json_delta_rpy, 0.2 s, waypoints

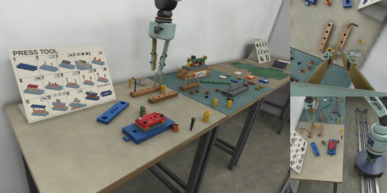R 798 -380 1001, 0 0 -100, 98 -19 0, 32. Base. Camera 491 623 1292, 31 -85 -42, -92 -38 10

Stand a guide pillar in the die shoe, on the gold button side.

{"arm": {"position": {"x": -0.2, "y": 0.1, "z": -16.3}}, "base": {"forward": 0.1, "left": -0.1, "turn_left": 0.0}}
